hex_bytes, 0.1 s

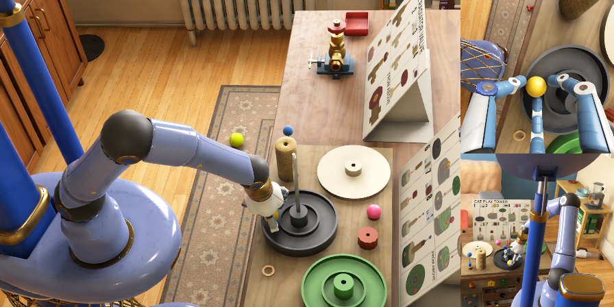R -60 1248 997, 9 95 29, 94 1 -34, 40, tips 0 -29 146, 25 13 146, -23 13 146. Base. Camera 1311, -9 71 70, 99 13 0

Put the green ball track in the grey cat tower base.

8008017F8800800800B3A8008008008008008007FB80680D800800800
